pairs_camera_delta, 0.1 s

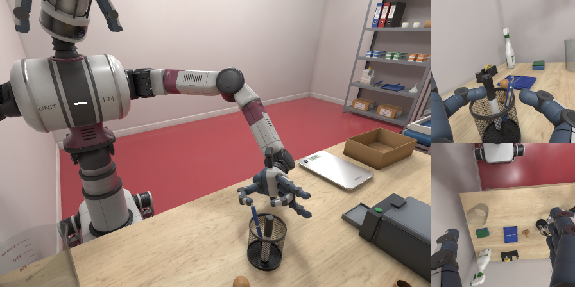R -263 -222 431, 1 90 44, 85 -24 47, 126, tips 0 -75 145, 23 74 147, 0 74 147, -23 74 147. L 104 140 542, -41 34 -84, -89 6 46, 41, tips 0 30 129, 23 -100 132, 0 -29 131, -23 -98 134. Camera 495, -1 -90 -45

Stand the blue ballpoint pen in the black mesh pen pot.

R: position x=+0 y=+0 z=+0 | L: position x=+16 y=-35 z=+21 rotation rx=+0.0 ry=+0.1 rz=+0.0 grip=+5 thumb thumb_x=+0 thumb_y=+3 thumb_z=+0 index index_x=+0 index_y=-3 index_z=-2 middle middle_x=+0 middle_y=-2 middle_z=+0 ring ring_x=+0 ring_y=-4 ring_z=-4
